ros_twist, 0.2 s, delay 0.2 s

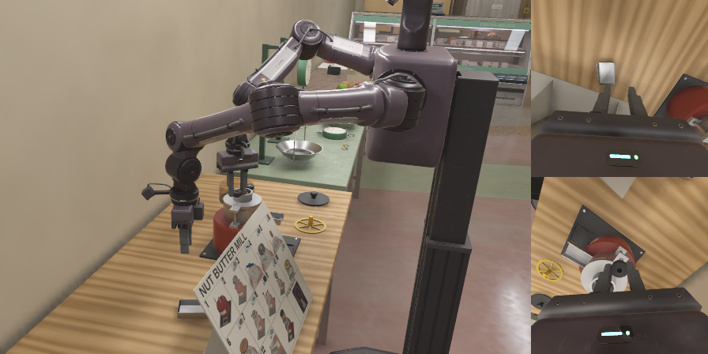R 489 74 228, 0 0 -100, 77 64 0, 27. L 542 319 174, 0 0 -100, 25 -97 0, 30. Base. Camera 98 1282 780, 23 -90 -37, -97 -26 3

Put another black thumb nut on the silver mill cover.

right_twist: {linear: {x: 0.001, y: -0.004, z: -0.027}, angular: {x: 0.00, y: 0.00, z: 0.00}}
right_gripper: {position: 0.000}
left_twist: {linear: {x: 0.000, y: 0.000, z: 0.000}, angular: {x: 0.00, y: 0.00, z: 0.00}}
left_gripper: {position: 0.030}
cmd_vel: {linear: {x: 0.000, y: 0.000}, angular: {z: 0.00}}
